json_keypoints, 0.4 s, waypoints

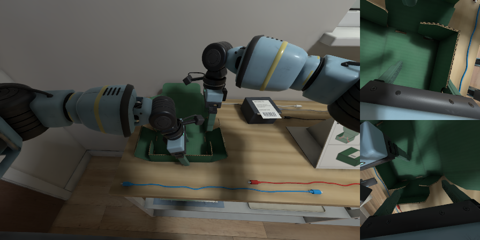R 553 -89 106, -20 0 -98, 98 -5 -20, 108. L 461 -10 17, 0 -33 -94, -100 -2 1, 88. Base. Camera 219 4 454, 67 3 -74, 4 -100 0
{"right": {"points": [577.7, -88.1, 223.4, 491.0, -85.6, 118.8, 615.8, -91.5, 93.0]}, "left": {"points": [461.5, 29.5, 130.7, 407.5, -11.3, 17.9, 515.3, -9.1, 17.0]}, "base": [0.0, 0.0, 0.000]}

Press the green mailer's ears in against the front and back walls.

{"right": {"points": [596.5, -89.1, 194.2, 510.4, -86.6, 89.0, 635.3, -92.6, 64.0]}, "left": {"points": [466.8, 29.1, 118.1, 407.8, -11.0, 7.4, 516.1, -9.2, 2.1]}}
